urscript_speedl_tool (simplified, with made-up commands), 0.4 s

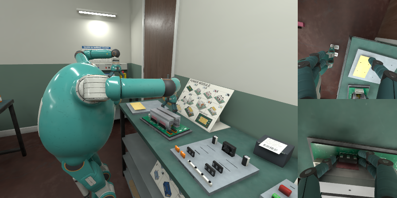R 146 429 979, -15 98 -10, 71 4 -70, 54, tips 0 -36 146, 12 34 147, -12 35 147. L -274 262 1269, -1 100 0, 83 1 55, 105, tips 0 62 145, 12 -61 147, -12 -61 147. Base. Camera 482, 1 31 95, 100 -2 0

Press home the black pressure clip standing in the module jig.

right: speedl(in_tool([-0.013, 0.017, -0.051, -0.03, -0.01, 0.01]), a=5)
right: rq_move(145)
right: set_thumb([0.000, 0.000, 0.000])
right: set_index([0.000, 0.000, 0.000])
right: set_middle([0.000, 0.000, 0.000])
left: speedl(in_tool([0.000, 0.000, 0.000, 0.00, 0.00, 0.00]), a=5)
left: rq_move(41)
left: set_thumb([0.000, 0.000, 0.000])
left: set_index([0.000, 0.000, 0.000])
left: set_middle([0.000, 0.000, 0.000])
set_base([0.000, 0.000, 0.000])
